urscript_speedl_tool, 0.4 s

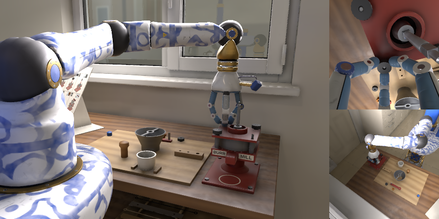R 181 218 790, 0 100 0, -95 0 -32, 21, tips 0 -18 146, 17 9 146, -16 10 146. Camera 352, 0 23 97, 100 0 0

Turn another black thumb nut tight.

speedl(in_tool([0.002, 0.000, -0.001, -0.03, 0.17, -0.98]), a=5)
rq_move(204)
set_thumb([0.000, -0.013, 0.001])
set_index([0.010, 0.006, 0.001])
set_middle([-0.010, 0.006, 0.001])
